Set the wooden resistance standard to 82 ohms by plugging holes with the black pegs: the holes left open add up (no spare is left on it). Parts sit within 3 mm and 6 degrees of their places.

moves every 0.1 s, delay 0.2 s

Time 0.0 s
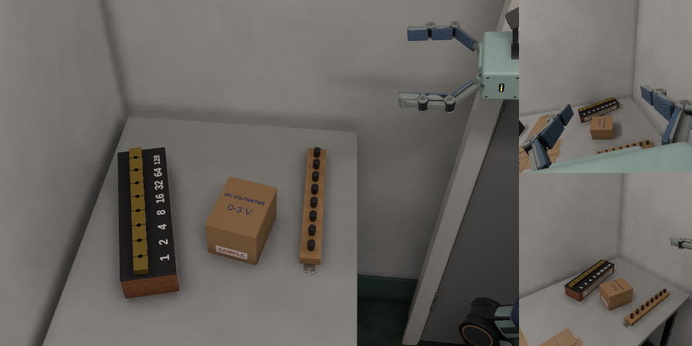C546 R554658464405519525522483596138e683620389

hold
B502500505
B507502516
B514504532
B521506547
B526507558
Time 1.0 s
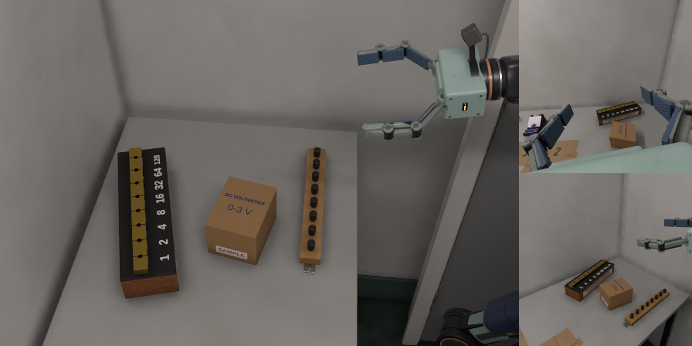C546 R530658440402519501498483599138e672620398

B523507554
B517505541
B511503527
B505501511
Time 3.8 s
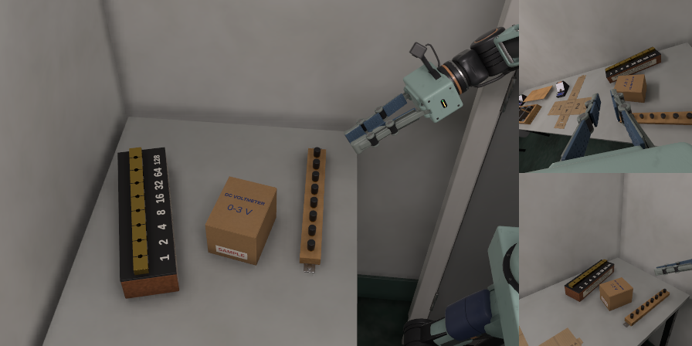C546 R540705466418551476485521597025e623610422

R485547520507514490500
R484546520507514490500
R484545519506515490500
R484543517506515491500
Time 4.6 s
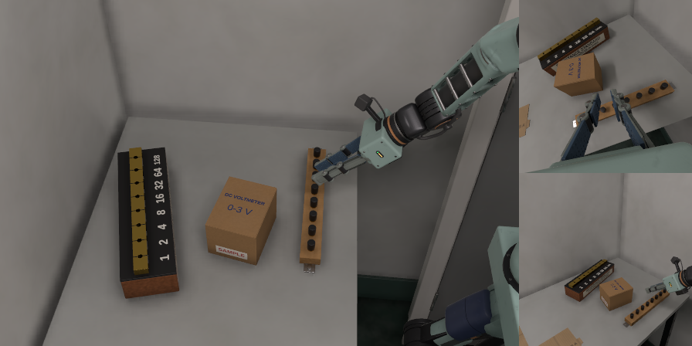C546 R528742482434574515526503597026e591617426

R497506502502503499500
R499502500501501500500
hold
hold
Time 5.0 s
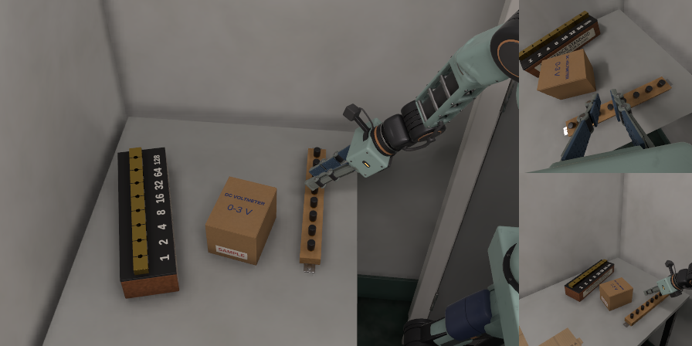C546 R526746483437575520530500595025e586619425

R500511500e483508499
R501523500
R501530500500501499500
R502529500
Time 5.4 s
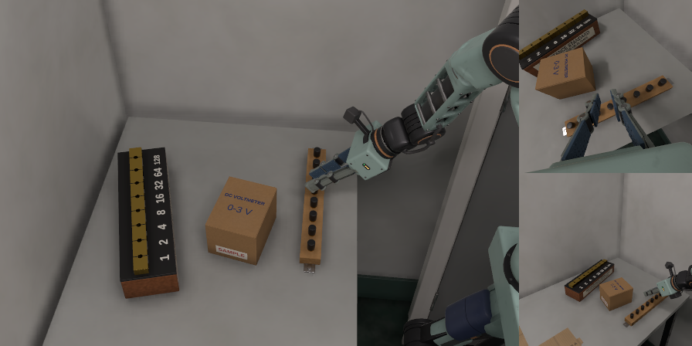C546 R526751483437575520530500595026e579623425

R501525500
R500519500
R500511500
R501505500
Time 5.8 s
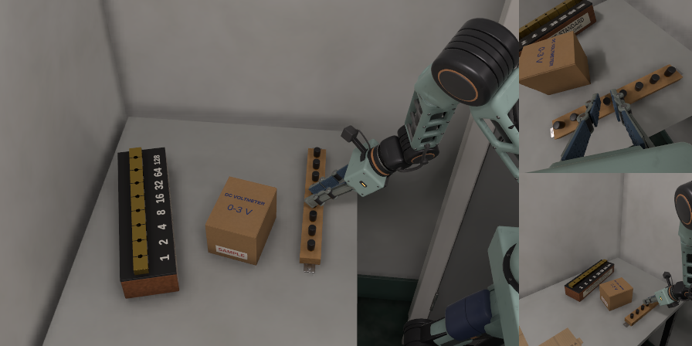C546 R526762483438575521531500595025e567631427

R500502500
hold
hold
R500500500500500500475
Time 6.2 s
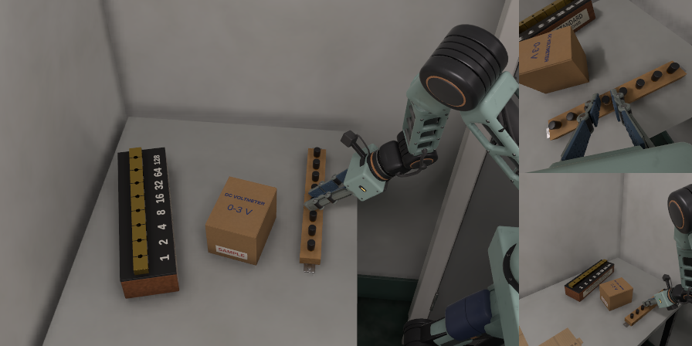C546 R526763483438575521531500595025e565633428

hold
hold
hold
R500499500
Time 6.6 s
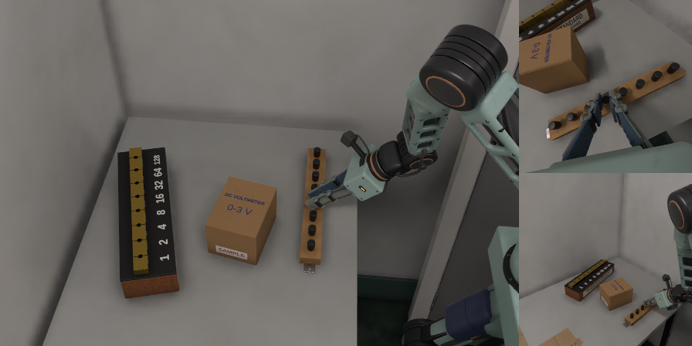C546 R526763483438575521531500595016e565633428

R500495500
R501490500
R501484500
R499480499
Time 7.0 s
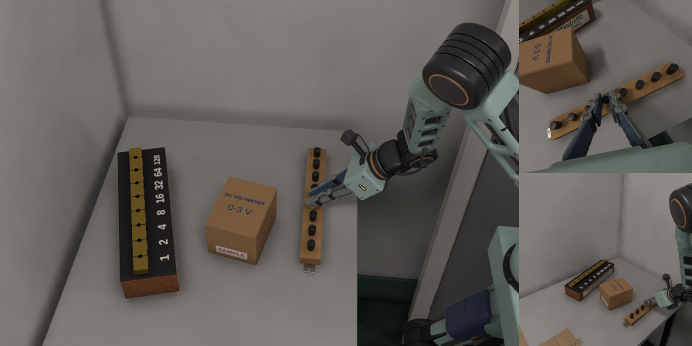C546 R526761483438575521531500595016e568631427

R496473498
R492467496
R486460492
R478458488
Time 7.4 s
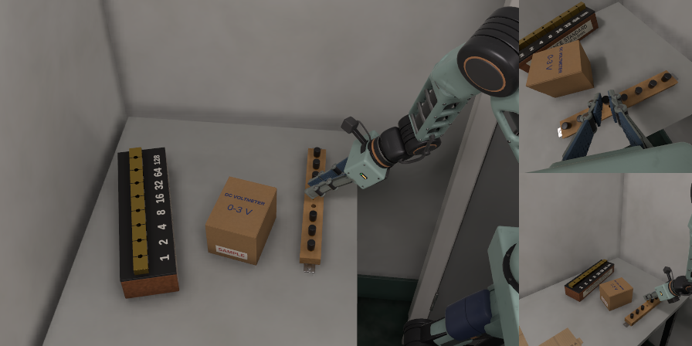C546 R525749482438575521531500595016e581621424

R471459485500499500500
R466465482500498500500
R461473480500497500500
R458480478500496501500
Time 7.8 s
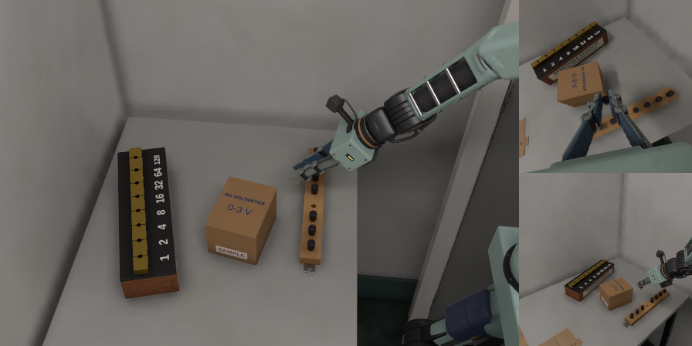C546 R513732476438576520530500595016e598614420

R456487477499494501500
R455491475499494500500
R454495475500494500500
R453498474500493501500
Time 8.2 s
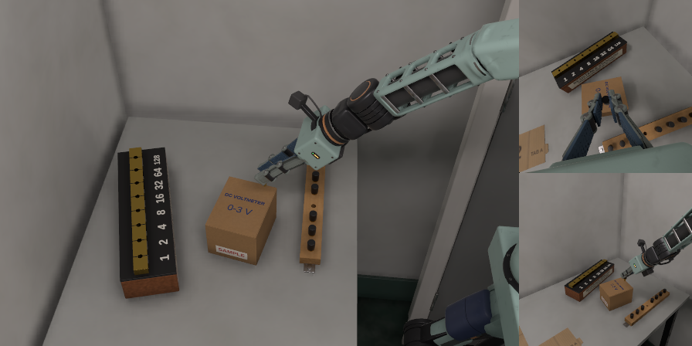C546 R494726466436576515522500597016e593615418

R454501475500493501500
R454504475500493501500e468516488
R454507475499494501500
R455510476500495501500
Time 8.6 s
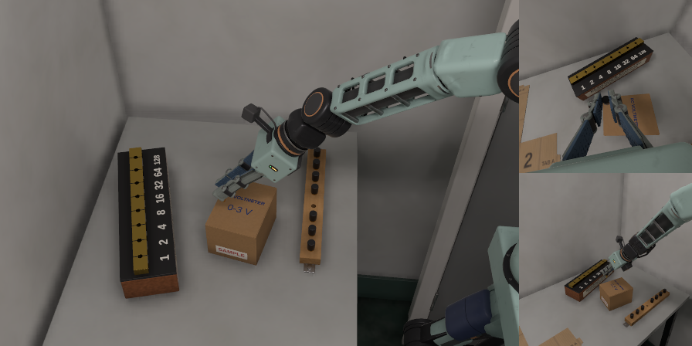C546 R473726455435576508512500599016e580622413

R456512477500495501500
R457514476500496501500
R461515479500498501500
R465515482500499501500
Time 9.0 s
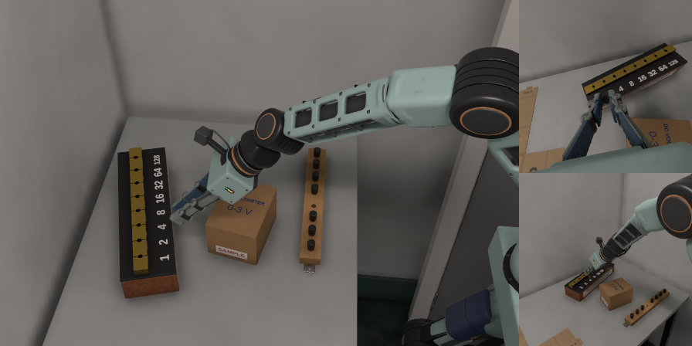C546 R453732444435576503505500600016e566632408

R472514486
R478512489
R486509493
R492505496
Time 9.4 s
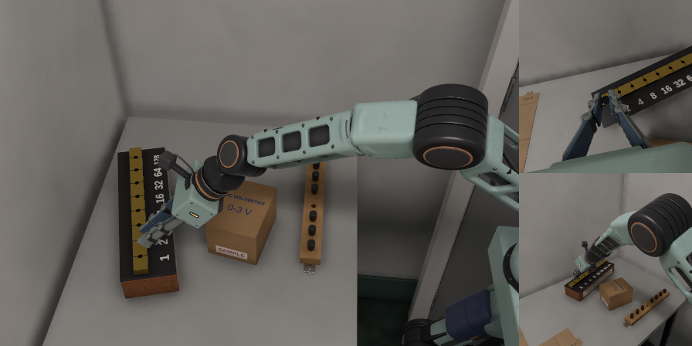C546 R440738437434575503504500600016e556641404

R496502499
hold
hold
hold
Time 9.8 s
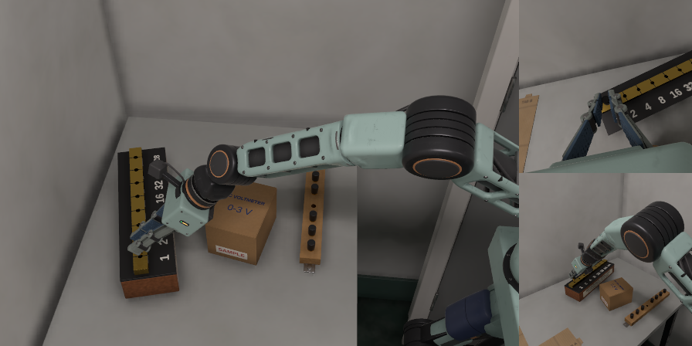C546 R438739436434575503504500600016e555643404

R500500500500500499500
hold
R499502500
R499504502
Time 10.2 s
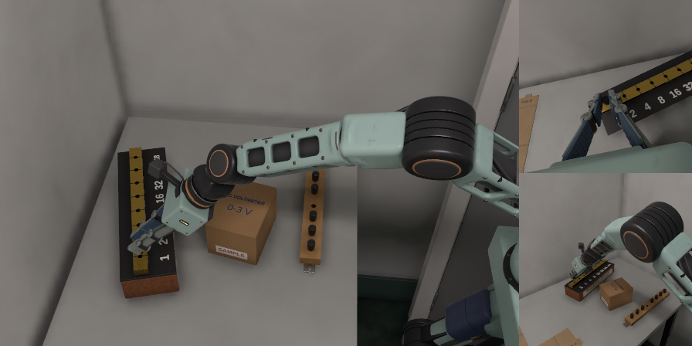C546 R438739436435576502504500600016e554644403

R498505502
R498505502
R498505502
R499505502
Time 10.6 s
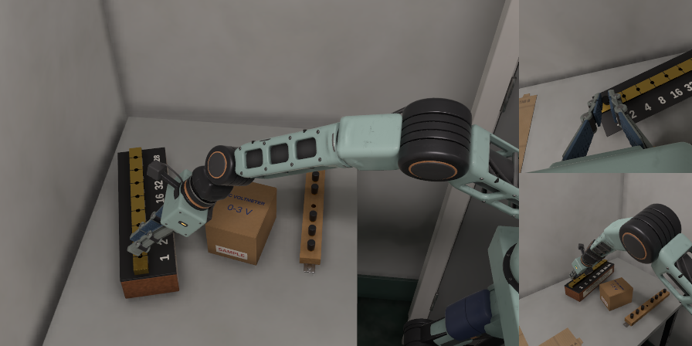C546 R437741437435576503504500600016e553645404

R500505501
R500506500
R500506500
R500506500
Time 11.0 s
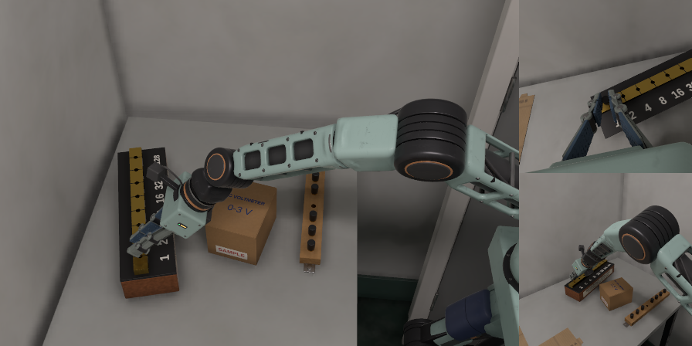C546 R437744437435576503504500600016e552646405

R500505501
R500505501
R500505500
R500506499
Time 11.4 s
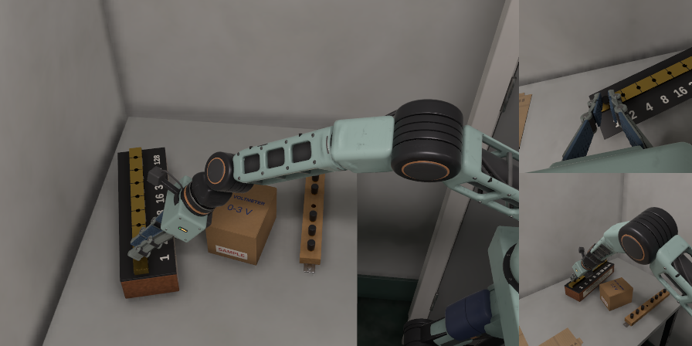C546 R437746437435576503504500600016e551647406

R500505500
R500504500
R500503500
hold
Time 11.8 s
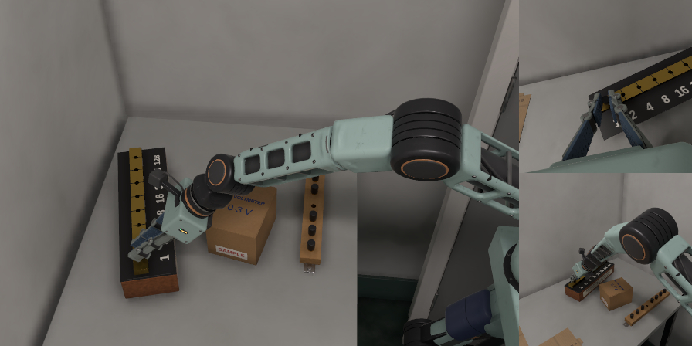C546 R437747437434575503504500600016e551647407

hold
R500500500500500500500
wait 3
R499500500500500500510
hold
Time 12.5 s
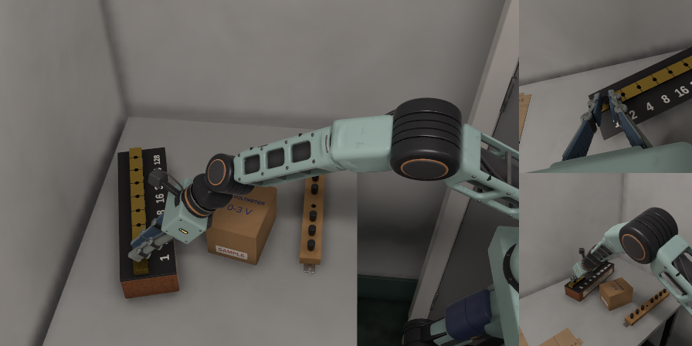C546 R437747437434575503504500600016e551647407

hold
hold
R501499500
R505495500
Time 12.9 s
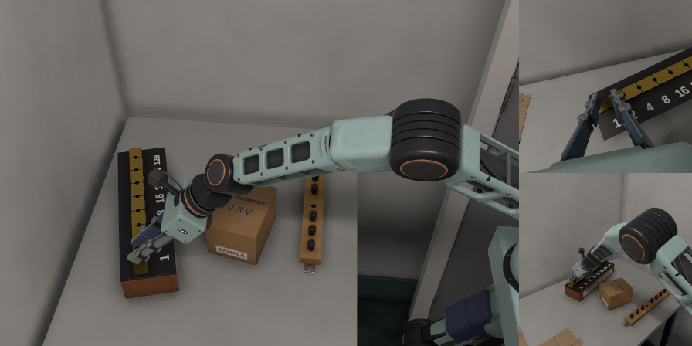C546 R437747437434575503504500600026e551647407

R509489501
R514483505
R521481511
R530481519500501500500
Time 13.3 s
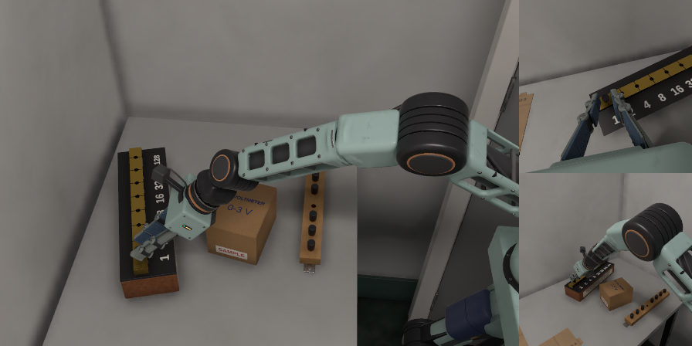C546 R441743438434575503504500600026e555642407

R538484524
R542486527500502500500
R543488527500504500500
R544491527500505500500
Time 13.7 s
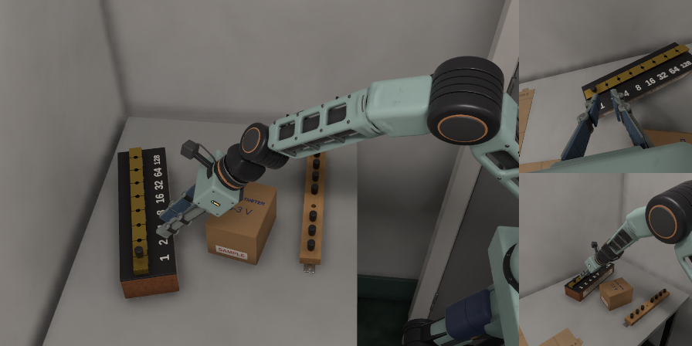C546 R456735448434575504506500600026e566631413

R546493529500505501500
R545495528500505501500e526484509
R545497528500505501500e524487505
R544499527500505501500
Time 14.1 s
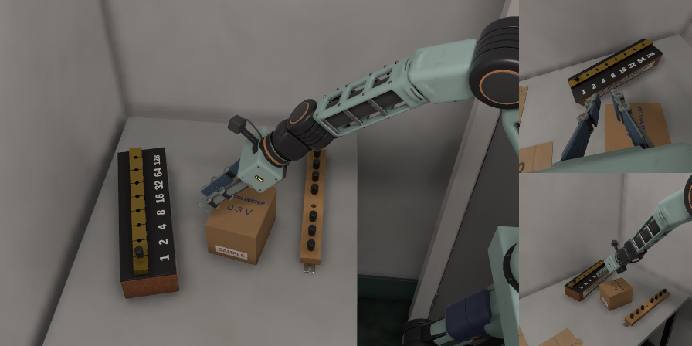C546 R476731461433573510514500599026e579622419

R545501529500506501500
R545503529500506501500
R545505528500506500500
R544509527500505500500
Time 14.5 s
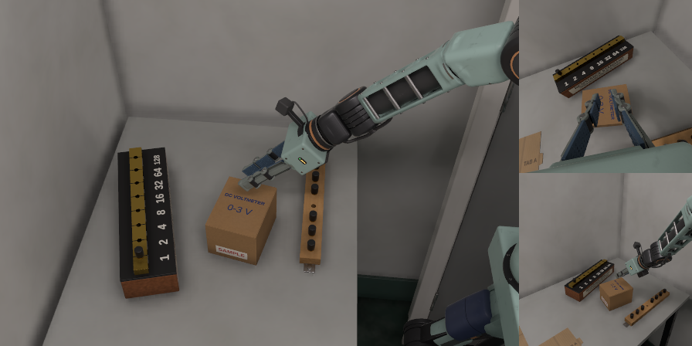C546 R496731473432572515522500598026e589617421

R543512527501505501500
R543518527501505501500
R540523525500504500500
R533529522
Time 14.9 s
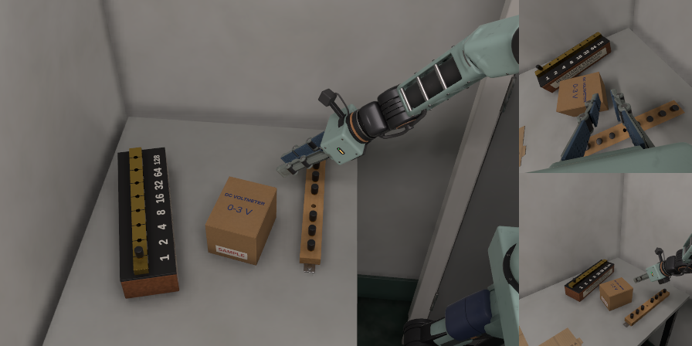C546 R516736485432570521529500596026e591617425

R526533517
R516531510
R509527505
R504520502
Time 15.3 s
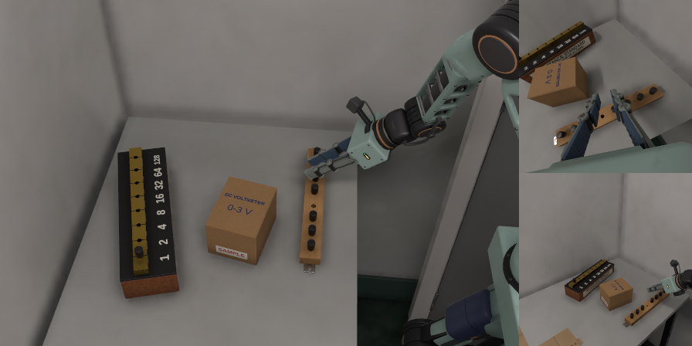C546 R527749492433571522531500595026e579624433

R501513501
hold
hold
hold
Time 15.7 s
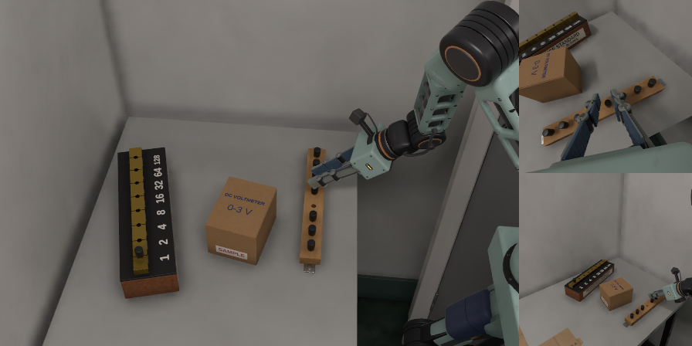C546 R528756493433571522531500595026e573629436

hold
R499508500
R499516500e482515504
R500517501
